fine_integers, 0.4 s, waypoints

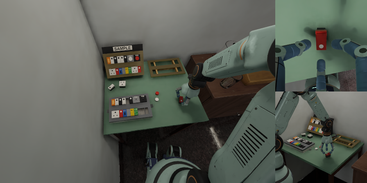R 377 -24 57, -1 1 -100, -55 -83 0, 43, tips 0 -29 146, 26 15 147, -26 15 147. Base. Camera 42 219 666, 49 7 -87, 13 -99 0
37671,-2377,5717,-30041,9063,167,4338,0,-2935,14636,2574,1484,14673,-2600,1500,14676,0,0,0

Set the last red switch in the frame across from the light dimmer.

37892,-2314,4947,-30088,8953,142,3379,0,-2535,14636,2074,1184,14673,-2100,1200,14676,0,-10,0
